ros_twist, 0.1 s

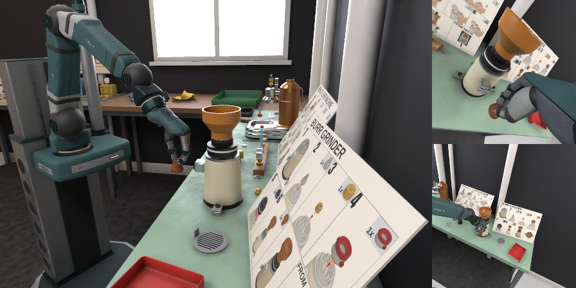R 580 42 935, -1 0 -100, 100 4 -1, 8, tips 15 34 124, 21 53 124, 5 59 126. Base. Camera 1123 -459 1225, -60 73 -33, 78 63 -2

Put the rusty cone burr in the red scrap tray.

twist: {linear: {x: 0.154, y: -0.188, z: -0.023}, angular: {x: 0.03, y: 0.00, z: -0.35}}
gripper: {position: 0.000}
thumb: {thumb_x: 0.000, thumb_y: 0.000, thumb_z: 0.000}
index: {index_x: 0.000, index_y: 0.000, index_z: 0.000}
middle: {middle_x: 0.000, middle_y: 0.000, middle_z: 0.000}
cmd_vel: {linear: {x: 0.000, y: 0.000}, angular: {z: 0.00}}
